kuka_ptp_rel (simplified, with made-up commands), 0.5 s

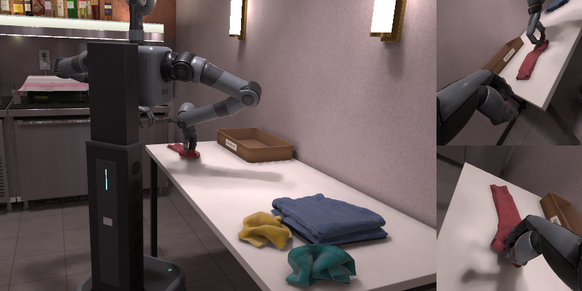R joints 29 71 -95 142 -6 -67 90, 289 -124 844, -16 -4 -99, 96 23 -17, 0, tips 17 39 122, 24 56 124, 6 56 124, -13 51 121. L joints 15 81 -38 117 115 -40 -62, 453 228 904, 6 -19 -98, -28 94 -20, 28, tips 17 -25 124, 26 -69 125, 6 -69 124, -15 -69 121. Torso joints 725. Base. Camera -1388 -1015 1367, 89 38 -25, 40 -91 4

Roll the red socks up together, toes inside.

R: PTP_REL {A1 13.38, A2 -3.21, A3 5.41, A4 -0.86, A5 37.76, A6 -4.38, A7 -10.52}
R: GRIP(0.0)
R: SET_thumb({thumb_x -0.9, thumb_y 1.1, thumb_z 0.0})
R: SET_index({index_x -0.2, index_y -1.1, index_z 0.1})
R: SET_middle({middle_x 0.0, middle_y -1.0, middle_z 0.0})
R: SET_ring({ring_x 0.1, ring_y -0.9, ring_z 0.0})
L: PTP_REL {A1 -0.02, A2 -0.10, A3 -0.09, A4 -0.06, A5 -0.10, A6 0.05, A7 -0.05}
SET_torso({t1 1.0})
